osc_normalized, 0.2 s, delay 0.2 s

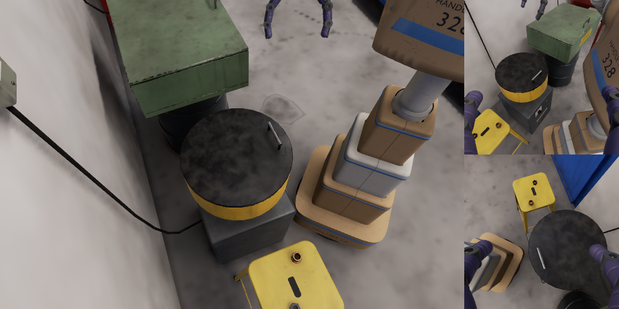R 277 -384 1358, 48 20 -86, 40 -92 1, 107, tips 0 -62 146, 0 61 147. L 299 69 1455, -13 -85 -52, -99 13 4, 126, tips 0 75 146, 0 -74 147. Camera 835 -267 1797, -43 -24 -87, -41 91 -5

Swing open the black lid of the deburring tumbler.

[0.083, -0.099, -0.119, 0.167, 0.064, -0.246, -0.28, 0.000, 0.027, -0.002, 0.000, -0.046, -0.003, -0.001, -0.003, 0.000, 0.000, 0.000, 0.000, -1.00, 0.000, 0.000, 0.000, 0.000, 0.000, 0.000]
